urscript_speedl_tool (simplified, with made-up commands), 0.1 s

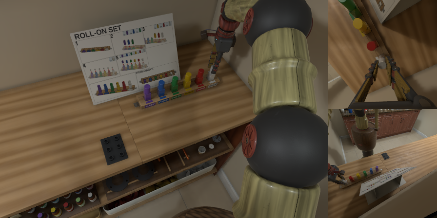R 266 695 722, 0 100 -1, 4 1 100, 24. Base. Camera 796, 5 82 57, 100 -6 0

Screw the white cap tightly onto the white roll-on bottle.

speedl(in_tool([-0.003, -0.006, 0.010, 0.00, 0.03, 1.61]), a=5)
rq_move(227)
set_base([0.000, 0.000, 0.00])
